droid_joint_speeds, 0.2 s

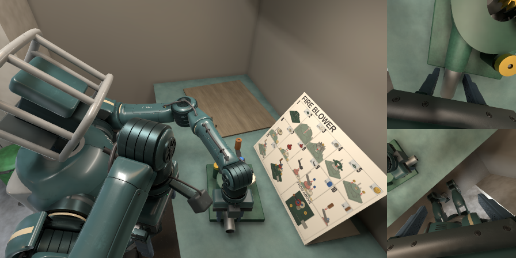R joints 151 52 -100 110 -39 112 -94, 277 -221 303, -1 0 -100, -35 -94 0, 110. L joints 99 -5 -93 67 99 -90 -23, 465 -97 46, 0 0 -100, 100 -8 0, 51. Torso joints 251. Base. Camera 319 -445 733, 7 74 -67, 100 -9 1

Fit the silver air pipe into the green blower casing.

[0.00, 0.00, 0.00, 0.00, 0.00, 0.00, 0.00, 0.00, 0.07, 0.00, 0.07, -0.03, 0.04, -0.09, -0.01, 0.54, 0.000, 0.000, 0.000, 0.00]
